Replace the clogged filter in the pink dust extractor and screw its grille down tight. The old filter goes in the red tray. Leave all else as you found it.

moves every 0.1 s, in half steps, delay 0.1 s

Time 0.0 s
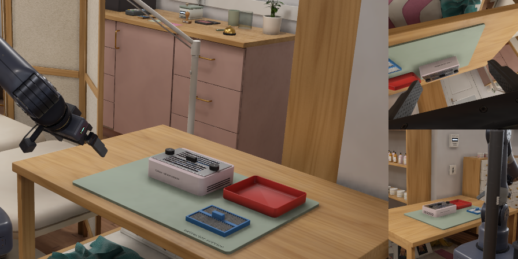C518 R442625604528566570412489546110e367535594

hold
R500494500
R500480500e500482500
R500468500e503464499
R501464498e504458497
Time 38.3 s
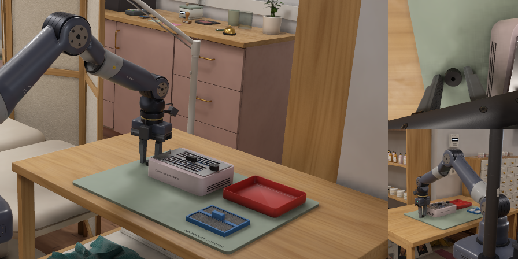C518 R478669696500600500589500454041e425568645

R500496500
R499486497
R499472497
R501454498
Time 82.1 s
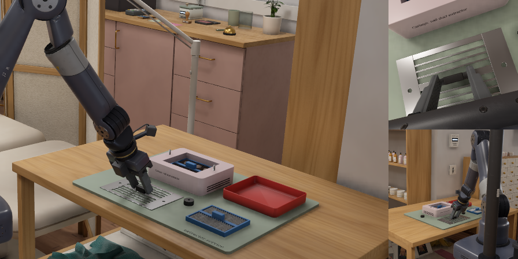C518 R476667645532587537575500434048e419542610

hold
hold
R498494499
R498486499
R502470501
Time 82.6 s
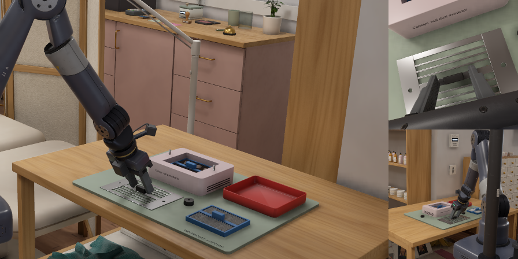C518 R475666645532587537575500434049e418542610

R507452504501500498500
R516436513504500497500
R528422524507500495500
R542424537508500493500
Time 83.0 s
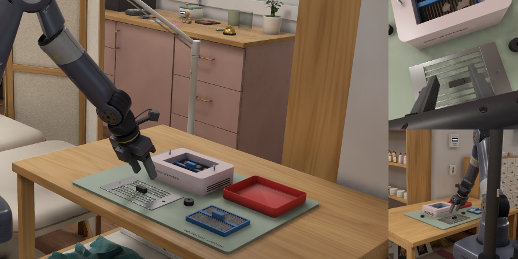C518 R478655647533586538575500434049e412538607

R558434548509498491500
R572450560511498492500
R578468566511500492500
R575488562508500493500
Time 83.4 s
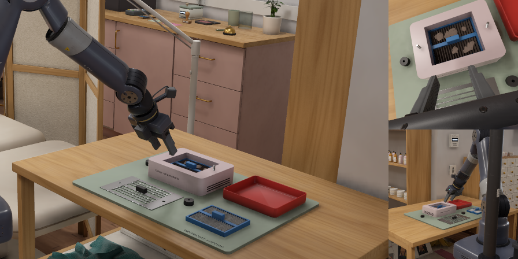C518 R491643658537582544576500435049e411538608

R564502554506500494500
R545510538
R523512520
R511508506
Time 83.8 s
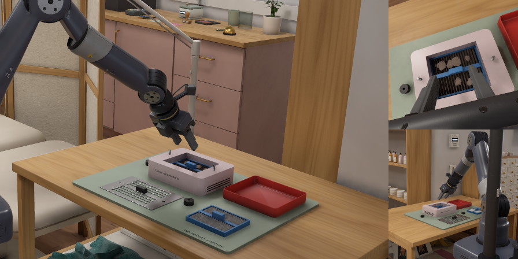C518 R504643669540579546576500435049e420544614

hold
hold
hold
R501508503
R504520509
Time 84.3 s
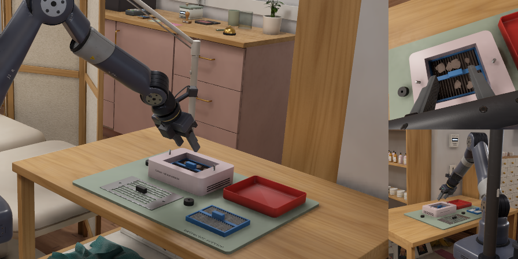C518 R505644669540579547576500435049e421546615

R510538515
R514548517
R510548515
R505538507
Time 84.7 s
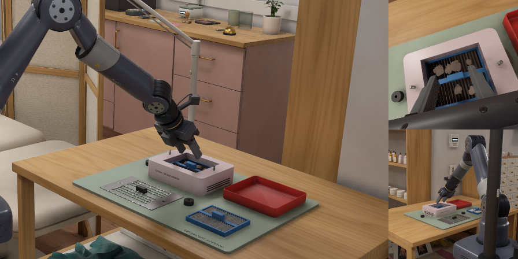C518 R507652672540579547576500435049e426550618

R501526503
R498516499
hold
R499502497500498500500
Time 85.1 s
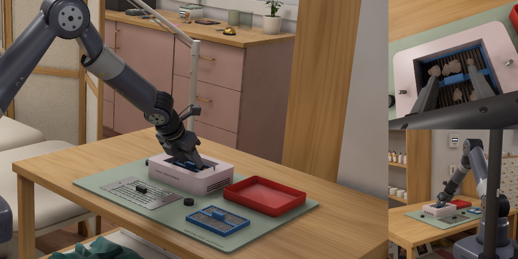C518 R508658673540579547576500435049e429554620

hold
hold
R498498499500500500478
hold
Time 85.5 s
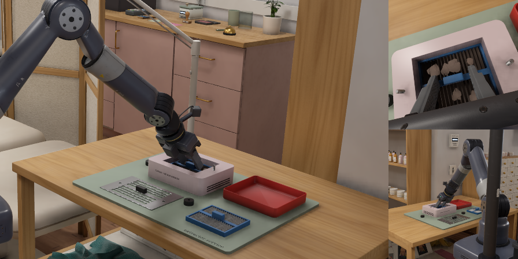C518 R508658673540579547576500435049e430554620

hold
hold
hold
hold
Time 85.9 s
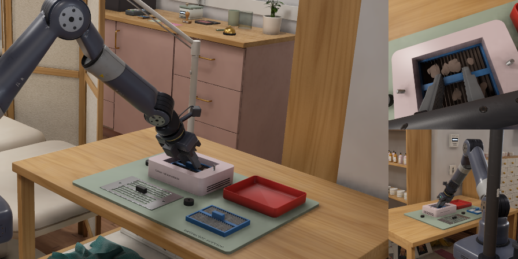C518 R508658673540579547576500435031e430554620

R498496499500500500495
R498490499
R498482499
R498470499
R498458499
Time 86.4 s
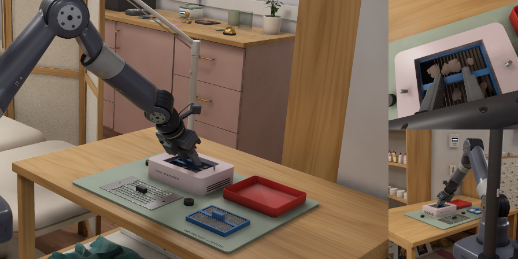C518 R508656673540579547576500435031e429553619

R498448499
R501448498
R515452490
R531458481
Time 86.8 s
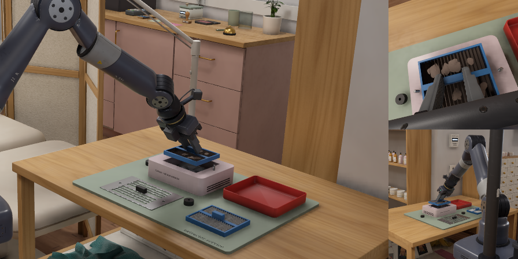C518 R508646673540579547576500435031e425549617

R558468466
R581480453
R593492444503500499500
R596500441
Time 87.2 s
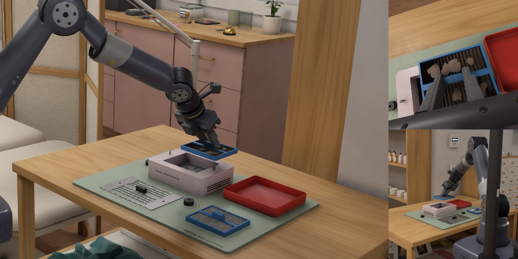C518 R522640665539579547576500435031e429551614

R596506441
R594514445
R588522448
R579532452
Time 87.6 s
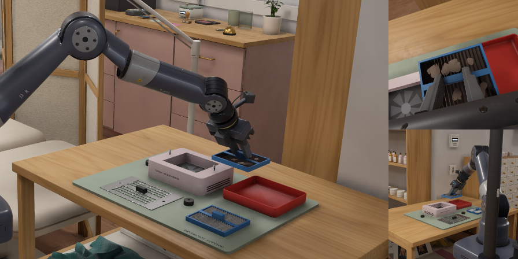C518 R542643653539579547576501436031e442563609

R564540462
R548544471
R529534480
R513520489
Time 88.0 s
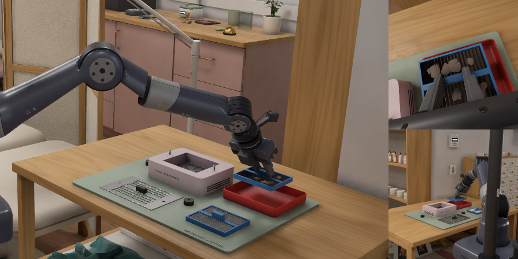C518 R555652645539579547576501435031e452578605

hold
R498500499
hold
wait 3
R497498501
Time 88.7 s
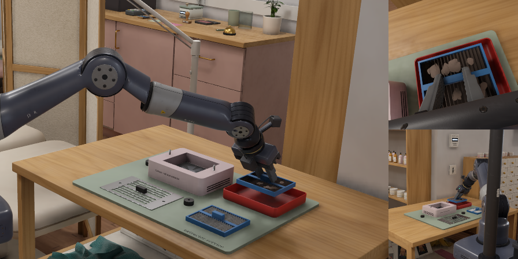C518 R557654644540579547576500435031e454581605

hold
R497498501
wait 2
R497502496500502500500
R497512494500506500500
R496524491500508500500
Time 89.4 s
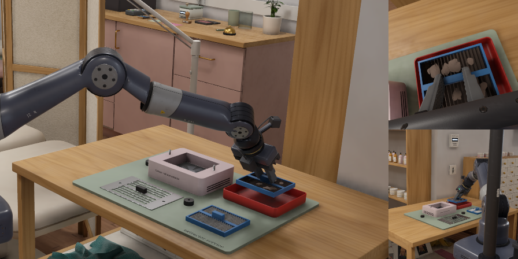C518 R556654644540579547576500434031e454581605

R496532491498506499500
R497534494498504499500
R496528498
R497518501
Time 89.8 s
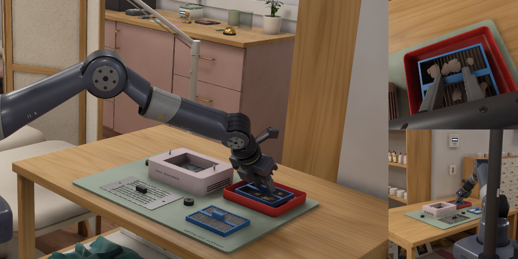C518 R556661643542579545573500431031e454582605

R498510499
hold
hold
R498502499500500500518
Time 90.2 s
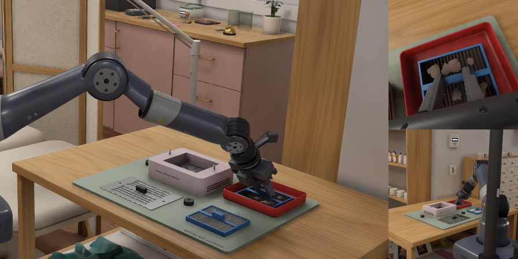C518 R556663643542579545573500431031e455584605

hold
hold
hold
R498494499
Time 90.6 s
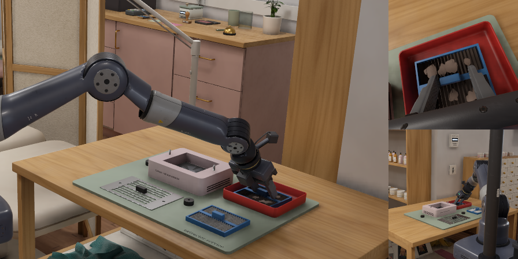C518 R556664643542579545573500431049e455584605

R498484499
R498470499
R496454498
R486446488
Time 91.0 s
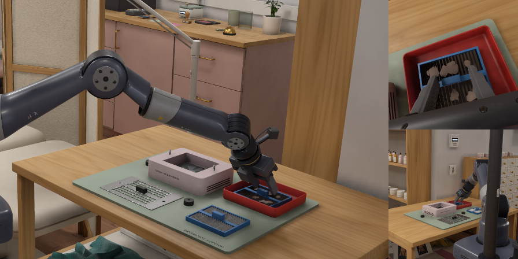C518 R556660643542579545573500431049e454583605

R472448471500498500500
R456456451
R438468430500496500500
R425480416499496502500
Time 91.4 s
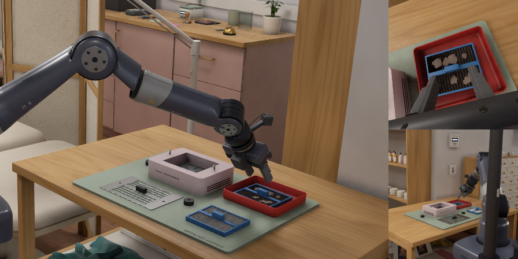C518 R549650635542579545574500432049e449572602

R422490414499496502500
R422500414498496504500
R422506414496496503500
R431512423496496503500
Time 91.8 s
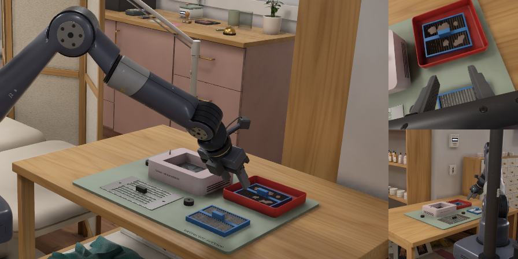C518 R533649617540580546576500435049e440558592

R440520435496496503500
R457522454
R476518473499498502500
R490510490
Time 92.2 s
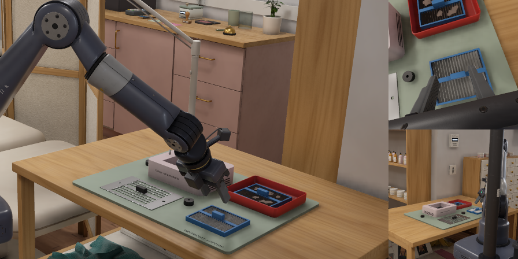C518 R521653605538581545577500436049e434553586

R495506497
hold
hold
hold
R504506505
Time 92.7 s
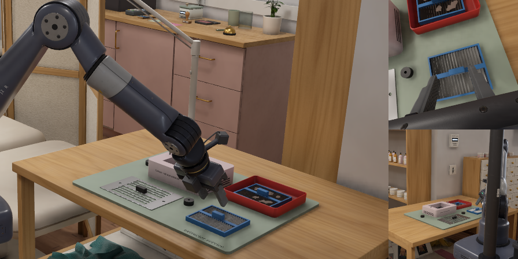C518 R521654604537581545577500437049e435553585

R509514509500502500500
R513526514
R515532515500504500500
R513534509
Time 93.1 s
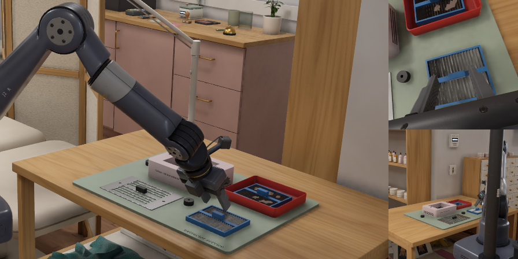C518 R523658606537581545577500436049e437555586

R506530506
R501520503
R497512501
hold
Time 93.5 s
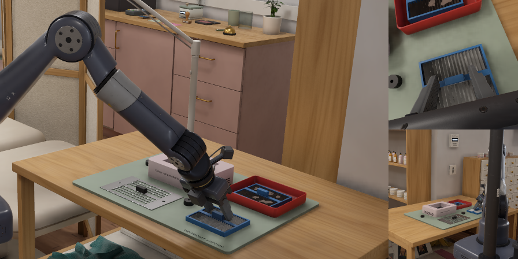C518 R525664607538581545576500435049e441559586

R498502499
hold
hold
R498498499500500500478
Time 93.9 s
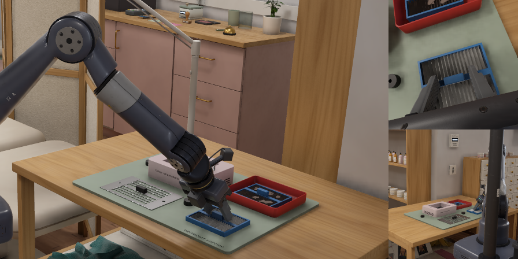C518 R525664607538581545576500435049e441560586

hold
hold
hold
hold
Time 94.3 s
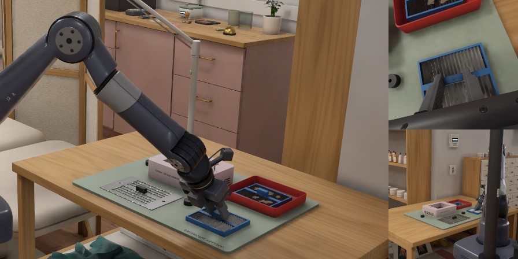C518 R525664607538581545576500435031e441560586

hold
R497496501
R499488502
R499478502
R496458511
R491442525
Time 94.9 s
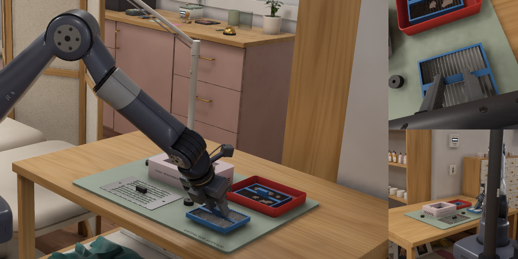C518 R524661607538581545576500435031e440559586

R486432550
R480432574
R475444596
R470458609
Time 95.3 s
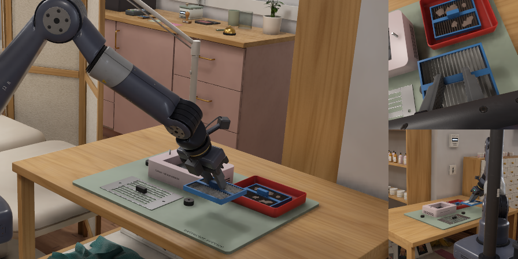C518 R521648620538581544576500435031e433551592

R469472615501498498500
R468480617
R467488619
R468494617
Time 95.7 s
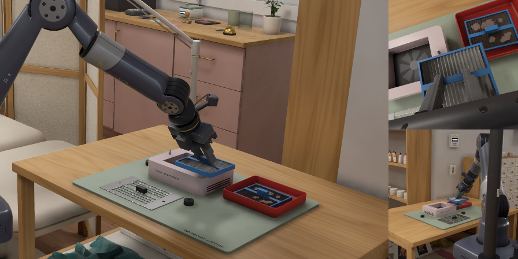C518 R515642645538581544576500435031e426546603

R471500612502498501500
R472504601
R477512579
R484516553
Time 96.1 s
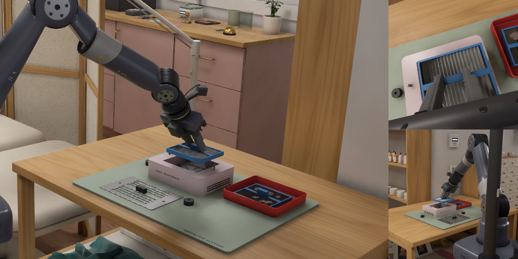C518 R509643668538581545577500436031e424547614

R492516527
R496512507
R498504499
hold
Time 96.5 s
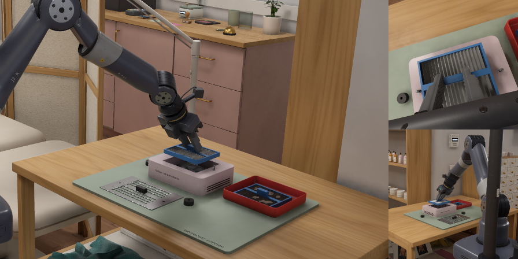C518 R508646673538581545577500436031e425549618

hold
hold
hold
R499498497
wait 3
R499502497
R499506497
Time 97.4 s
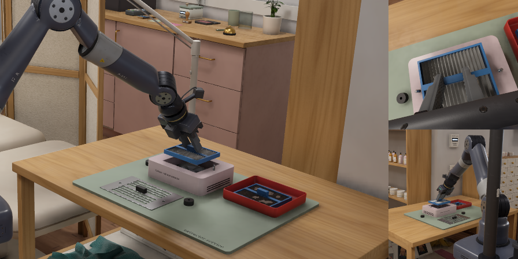C518 R508646673538581545577500436031e425549618

R499508497
R498508499
R498510499
R498510499
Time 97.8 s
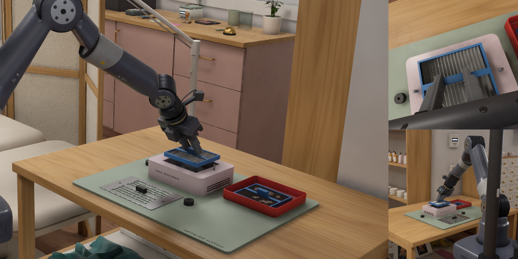C518 R508648673538581545577500436031e425550618

R498510499500502500500
R499508497
R498508499
R499508497
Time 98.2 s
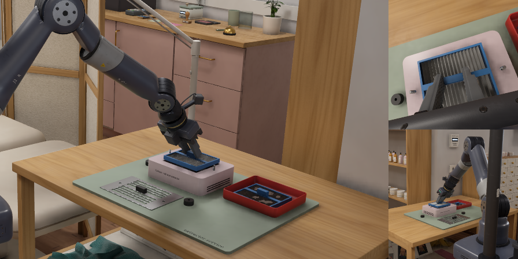C518 R508651673538581545576500435031e426551619

R498510499
R499510497
R498510499
R498510499
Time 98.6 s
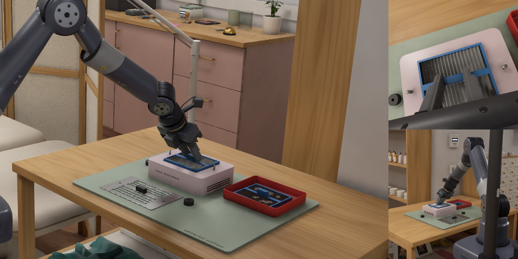C518 R508653673538581545576500435031e427552619

R498508499
R499508497
R499510497
R498510499
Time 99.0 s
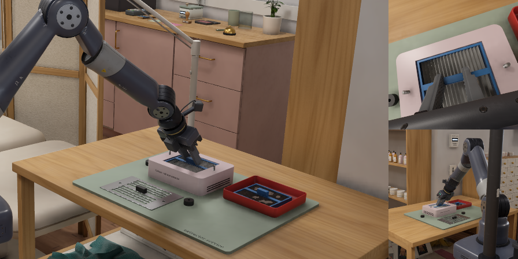C518 R508656673538581545576500435031e428553620

R498508499
R498508499
R498510499
R498510499
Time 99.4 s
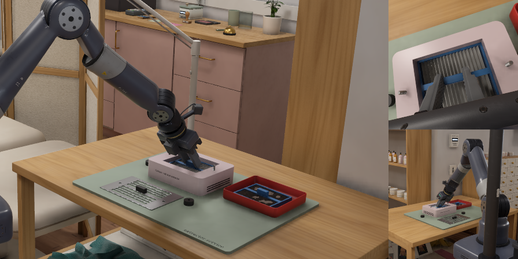C518 R508658673538581545576500435031e429554620

R498506499
R498498499
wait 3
R499498497
hold
R499498497500500500518
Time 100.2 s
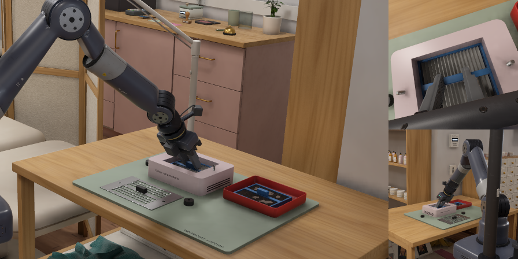C518 R508659673538581545576500435031e430554620

hold
hold
hold
hold
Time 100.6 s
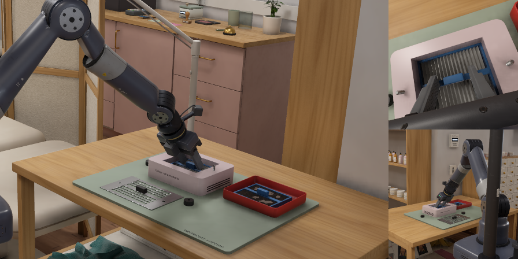C518 R508659673538581545576500435049e430554620

R498490499
R498482499
R498466499
R495454497
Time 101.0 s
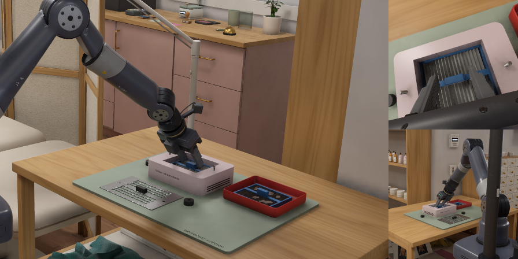C518 R508656673538581545576500435049e429553620

R483450486
R466456470
R447468450499500502500
R429480434496500503500
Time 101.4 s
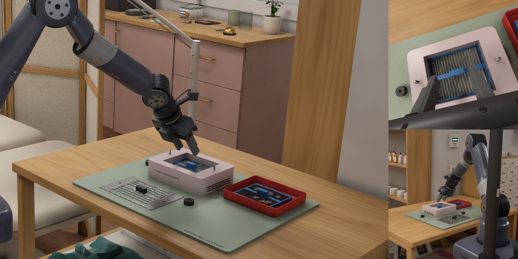C518 R503646669538581545576500435049e423547616

R421494424495500504500
R417504422493500505500
R418518425492502507500
R426528432492502507500
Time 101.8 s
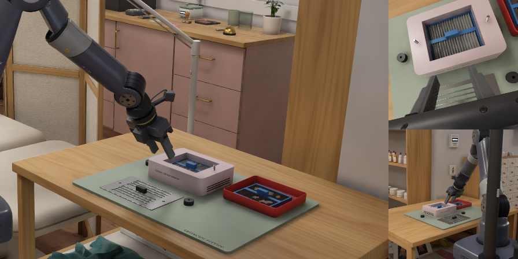C518 R486646653536584541576500435049e411538608

R438538443492500507500
R452544455494500506500
R470538472495500504500
R484526484
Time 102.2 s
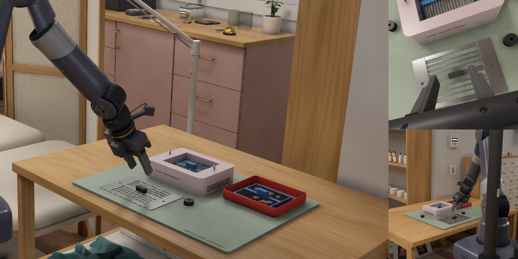C518 R473654643532587538576500434049e407536604

R494512494
hold
hold
hold
hold
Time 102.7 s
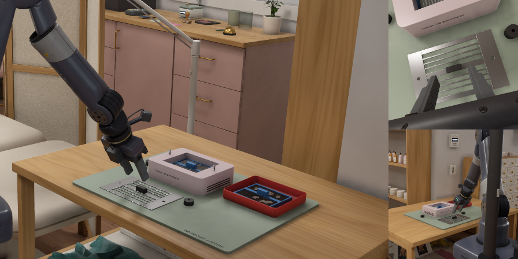C518 R472657642532587537576500435049e409536605

R500500500
hold
R500500500
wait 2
R503506504
R507516508
R511526513
